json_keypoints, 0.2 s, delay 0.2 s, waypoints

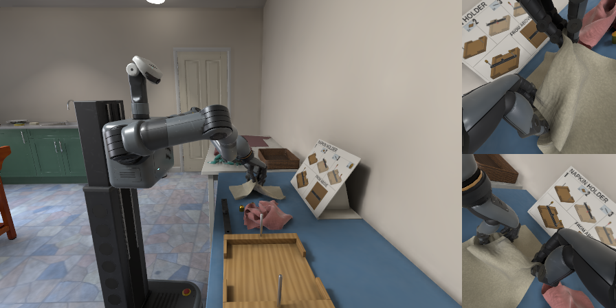R 521 188 96, -2 5 -100, 93 38 0, 0, tips 17 34 122, 24 49 124, 6 52 123, -13 47 121. L 518 307 17, 0 -4 -100, -96 27 -1, 36, tips 15 -17 124, 26 -70 125, 6 -71 124, -15 -69 121. Base. Camera 460 -875 502, -6 97 -25, 100 6 0
{"right": {"points": [522.9, 181.6, 216.3, 511.5, 183.8, 96.4, 530.0, 191.4, 96.5], "thumb": [17.1, 33.9, 122.4], "index": [23.6, 48.9, 124.4], "middle": [5.6, 51.6, 122.7], "ring": [-12.6, 47.4, 121.0]}, "left": {"points": [518.1, 312.5, 136.5, 491.2, 314.7, 16.2, 545.4, 299.7, 17.0], "thumb": [15.3, -17.4, 123.6], "index": [25.6, -69.7, 124.7], "middle": [5.6, -70.7, 124.1], "ring": [-14.5, -68.7, 121.2]}, "base": [0.0, 0.0, 0.000]}

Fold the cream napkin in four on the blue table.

{"right": {"points": [523.6, 181.8, 214.5, 513.5, 184.5, 94.5, 532.0, 192.0, 94.8], "thumb": [20.3, 60.8, 111.2], "index": [22.6, 30.2, 114.9], "middle": [5.6, 45.8, 119.7], "ring": [-13.0, 47.5, 121.1]}, "left": {"points": [519.4, 314.7, 127.2, 500.4, 313.9, 7.3, 536.2, 303.8, 7.4], "thumb": [17.2, -18.6, 123.6], "index": [24.3, -62.1, 124.8], "middle": [5.6, -64.5, 125.0], "ring": [-13.2, -59.2, 121.3]}, "base": [0.0, 0.0, -0.001]}
